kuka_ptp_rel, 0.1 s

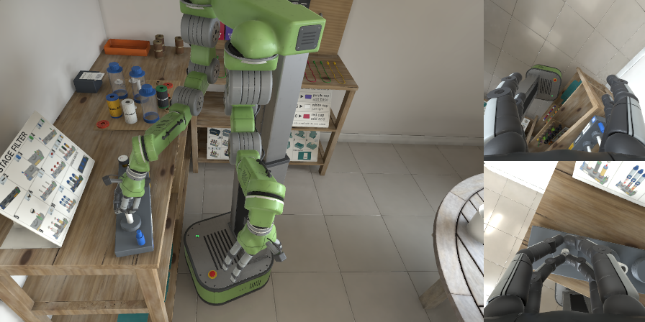R joints -50 -10 71 39 13 -99 166, 473 148 129, 42 2 -91, 7 -100 1, 0, tips 19 -7 146, 18 7 146, -18 8 146, -18 -6 146. L joints 73 -43 96 65 106 164 -136, 180 512 221, 0 0 -100, 98 20 0, 126, tips 18 74 147, 18 -74 147, -18 -74 147, -18 74 147. Torso joints 830. Base. Camera 431 861 965, -35 -65 -68, -91 41 8

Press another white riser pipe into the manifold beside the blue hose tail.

R: PTP_REL {A1 0.01, A2 0.08, A3 -0.06, A4 -0.05, A5 -0.01, A6 0.03, A7 -0.01}
R: GRIP(25.7)
R: SET_thumb({thumb_x 0.0, thumb_y -2.8, thumb_z -0.1})
R: SET_index({index_x 0.0, index_y 3.1, index_z -0.1})
R: SET_middle({middle_x 0.0, middle_y 2.9, middle_z 0.3})
R: SET_ring({ring_x 0.0, ring_y -3.3, ring_z 0.0})
L: PTP_REL {A1 -0.03, A2 0.08, A3 -0.06, A4 -0.04, A5 0.00, A6 -0.01, A7 0.03}
